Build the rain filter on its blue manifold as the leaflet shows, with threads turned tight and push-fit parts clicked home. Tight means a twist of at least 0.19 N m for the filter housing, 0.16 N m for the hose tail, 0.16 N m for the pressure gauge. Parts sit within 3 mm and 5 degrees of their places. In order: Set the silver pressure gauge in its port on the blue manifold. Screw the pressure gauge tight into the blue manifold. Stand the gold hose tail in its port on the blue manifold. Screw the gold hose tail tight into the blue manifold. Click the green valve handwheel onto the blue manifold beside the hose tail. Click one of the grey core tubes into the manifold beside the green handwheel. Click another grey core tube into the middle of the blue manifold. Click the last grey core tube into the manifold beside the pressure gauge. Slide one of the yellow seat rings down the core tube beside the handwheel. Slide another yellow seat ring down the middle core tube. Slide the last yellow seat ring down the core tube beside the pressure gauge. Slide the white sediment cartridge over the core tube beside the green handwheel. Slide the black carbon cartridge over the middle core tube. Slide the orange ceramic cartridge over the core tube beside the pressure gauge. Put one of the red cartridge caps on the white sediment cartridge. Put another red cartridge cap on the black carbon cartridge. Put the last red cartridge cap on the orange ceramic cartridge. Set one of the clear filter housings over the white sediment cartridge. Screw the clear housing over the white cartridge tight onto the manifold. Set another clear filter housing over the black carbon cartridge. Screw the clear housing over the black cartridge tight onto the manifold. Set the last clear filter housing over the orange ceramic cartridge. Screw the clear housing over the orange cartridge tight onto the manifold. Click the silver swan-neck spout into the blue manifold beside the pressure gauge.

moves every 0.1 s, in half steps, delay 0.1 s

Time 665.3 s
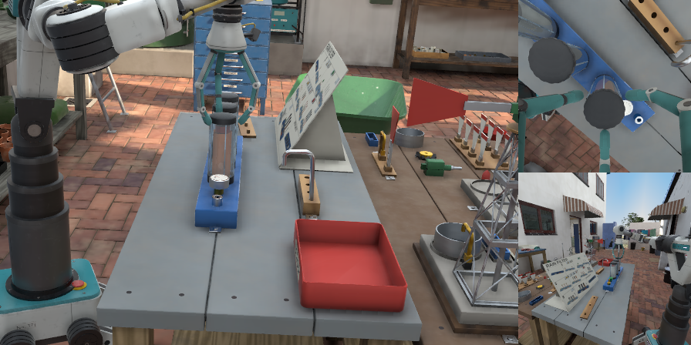C521 R486597582500600500544500410067t500460699i535520699m466520699e429547518

R496498501500346498500
R498496501500346498500
R498496501500348500500e495504495
R498496501500354500500
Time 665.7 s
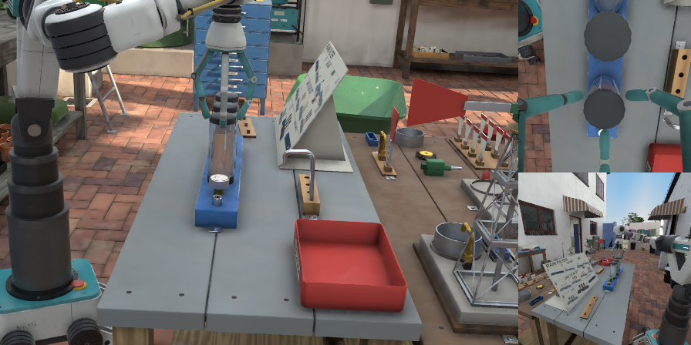C521 R486597582500600500596500473067t500460699i535520699m466520699e428546518

R498498501500394500500
R498498501500438500500
hold
hold
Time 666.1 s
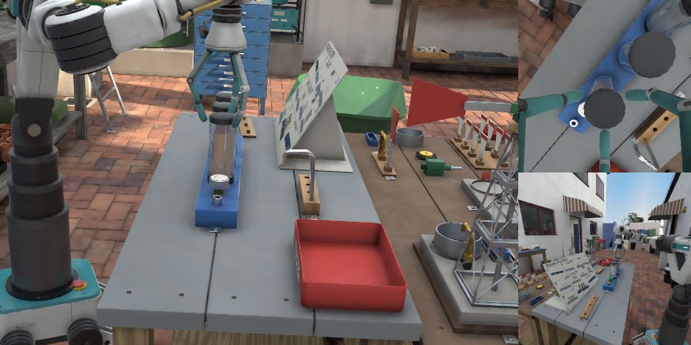C521 R486597582500600500598500519067t500460699i535520699m466520699e428547518

hold
hold
Rt500505500i496498500m505497500
R497498503500502500500t500511500i491495500m509494500
R497498503500504500500t500501500i499500500m501499500
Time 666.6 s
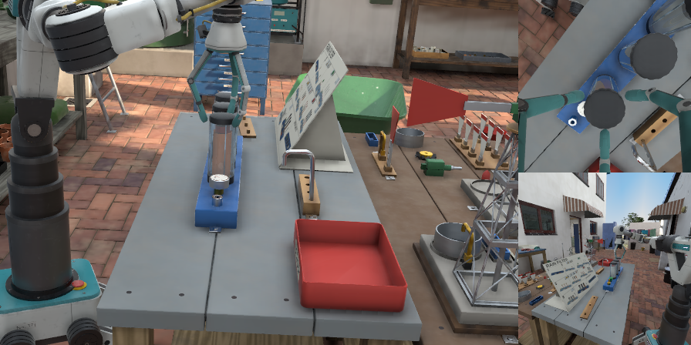C521 R486597582500600500598500519058t500465699i531518699m470518700e428547518

R495498503500512500500t500509498i489493498m511493497
R498496501500548500500t500519495i476486493m524486492
R498496501500592500500t500533490i461477485m540477484
R498496501500626500500t500533490i460477484m541476483
